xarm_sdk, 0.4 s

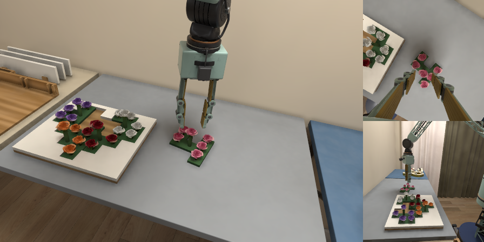R 557 -695 123, 0 0 -100, -29 -96 0, 58. Base. Camera -2 -369 589, 72 -36 -59, -40 -91 8
arm.set_servo_cartesian([557.3, -694.8, 123.1, -180.0, 0.2, -17.1])
arm.set_gripper_position(282)
base.move(0.0, 0.0, 0.0)

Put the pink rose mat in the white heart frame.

arm.set_servo_cartesian([558.0, -695.2, 82.6, -180.0, 0.2, -17.1])
